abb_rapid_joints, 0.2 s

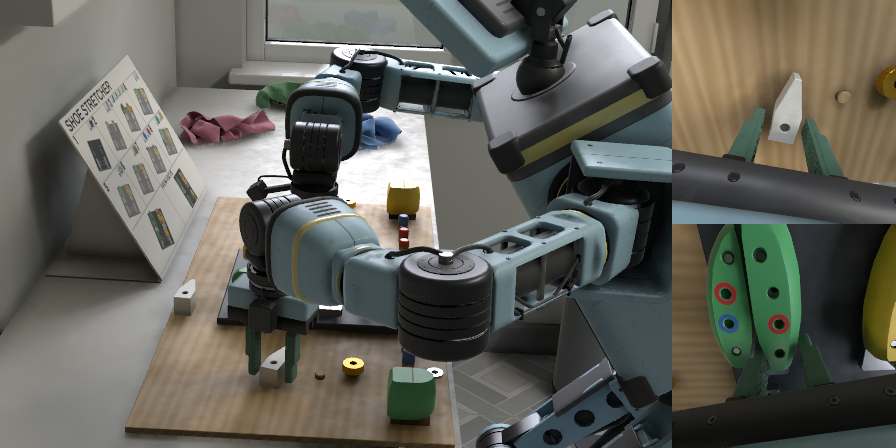R joints 129 5 -94 92 95 -86 77, 461 52 63, 2 0 -100, 18 -98 1, 32. L joints 124 55 -95 110 -90 86 -52, 496 272 32, 0 0 -100, -95 30 0, 41. Torso joints 324. Base. Camera 379 1466 757, 3 -92 -39, -100 -5 3
T_ROB_R: MoveAbsJ [128.5,5.0,-94.4,92.2,94.8,-86.1,76.6], vmax, fine, tool0;
T_ROB_R: g_MoveTo 31.7;
T_ROB_L: MoveAbsJ [124.5,54.6,-95.3,109.7,-90.4,86.0,-52.5], vmax, fine, tool0;
T_ROB_L: g_MoveTo 41.3;
Set_torso [324.4];
Set_base [0.0,0.0,0.0];

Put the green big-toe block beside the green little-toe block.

T_ROB_R: MoveAbsJ [127.8,5.0,-94.9,92.4,94.0,-85.5,76.9], vmax, fine, tool0;
T_ROB_R: g_MoveTo 25.8;
T_ROB_L: MoveAbsJ [124.4,54.5,-95.3,109.7,-90.5,85.9,-52.5], vmax, fine, tool0;
